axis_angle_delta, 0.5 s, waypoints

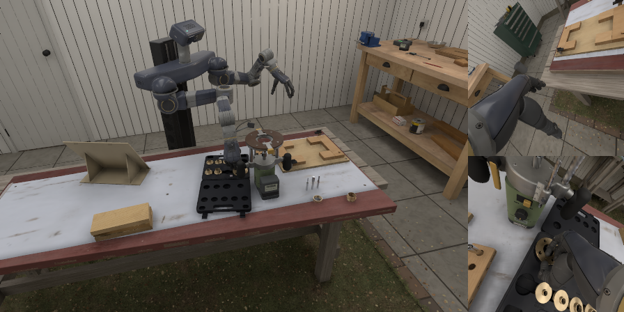R 537 -238 24, 3 24 -97, 56 -81 -18, 5, tips 18 33 107, 19 59 108, 7 45 63, -11 43 56, -22 42 51. L 438 344 164, 0 0 -100, -100 0 0, 96, tips 15 12 123, 21 -106 124, 4 -106 125, -13 -107 122, -28 -104 102. Base. Camera 1156 -1069 774, -51 66 -55, 81 58 -6

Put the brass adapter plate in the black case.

right position: -0.1 -0.2 -0.6; rotation: -0.81 -0.58 0.04 6.4; gripper: 0.0; thumb: 0.1 1.0 -0.5; index: 0.1 -1.0 -0.6; middle: 0.0 0.0 0.0; ring: 0.0 0.0 0.0; little: 0.0 0.0 0.0
left position: 0.0 0.0 0.0
base: 0.0 0.0 0.0
